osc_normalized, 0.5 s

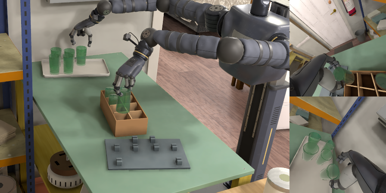R 536 -669 919, 0 0 -100, 75 -66 0, 63, tips 15 8 124, 24 86 125, 6 86 125, -10 40 66, -21 39 59. L 649 -25 986, 0 0 -100, -95 -30 0, 40, tips 15 -16 124, 24 -71 125, 6 -72 125, -10 -42 56, -22 -42 51. Base. Camera 1432 1296 1771, -49 -74 -46, -85 51 9

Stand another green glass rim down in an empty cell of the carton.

[-0.001, 0.000, -0.193, 0.000, 0.000, 0.000, -0.13, -0.001, 0.031, 0.000, 0.000, -0.032, 0.000, 0.000, -0.029, 0.000, 0.000, 0.000, 0.000, 0.000, 0.000, 0.000, 0.006, -0.004, -0.183, -0.009, 0.011, 0.000, 0.47, 0.000, 0.000, 0.000, 0.000, 0.000, 0.000, 0.000, 0.000, 0.000, 0.000, 0.000, 0.000, 0.000, 0.000, 0.000, 0.000, 0.000, 0.000]
